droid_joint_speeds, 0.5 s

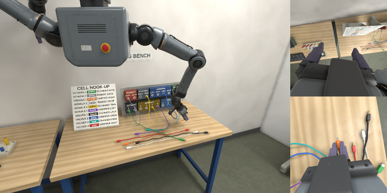R joints 8 70 -74 88 -11 -48 155, 234 -581 78, 17 -50 -85, -94 -33 1, 13. L joints 38 137 -11 135 -77 47 123, 243 438 685, 10 -1 -99, 2 -100 2, 94. Torso joints 701. Base. Camera -850 -263 714, 93 2 -38, 2 -100 0

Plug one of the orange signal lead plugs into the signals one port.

[-0.02, 0.09, -0.14, 0.41, 0.34, -0.23, -0.40, 1.00, 0.00, 0.00, 0.00, 0.00, 0.00, 0.00, 0.00, 0.00, 0.000, 0.000, 0.000, 0.000]
